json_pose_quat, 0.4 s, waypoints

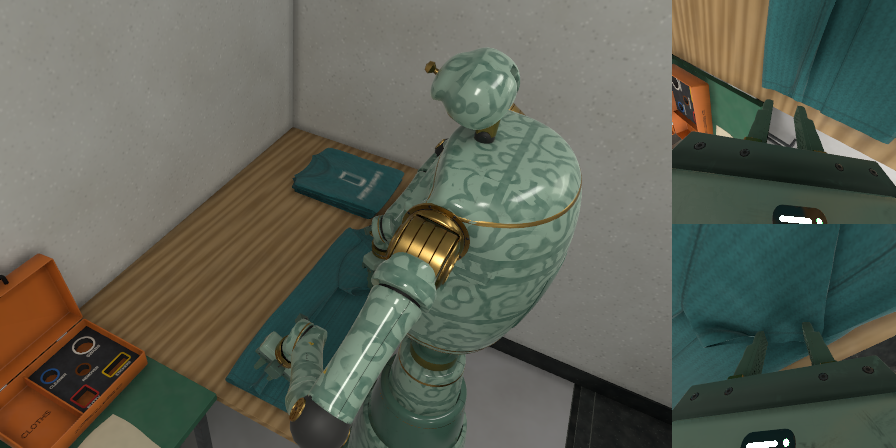R 235 -161 27, 0 0 -100, -36 -93 0, 48. L 316 304 105, 50 2 -86, -86 -3 -50, 30. Base. Camera -118 885 1203, 33 -68 -66, -87 -48 6
{"right": {"position": [0.235, -0.161, 0.027], "rotation": [0.001, 0.983, -0.186, 0.001], "gripper": 0.048}, "left": {"position": [0.316, 0.304, 0.105], "rotation": [0.188, -0.693, 0.672, -0.181], "gripper": 0.030}, "base": [0.000, 0.000, 0.000]}

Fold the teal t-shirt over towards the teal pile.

{"right": {"position": [0.183, -0.152, 0.030]}}
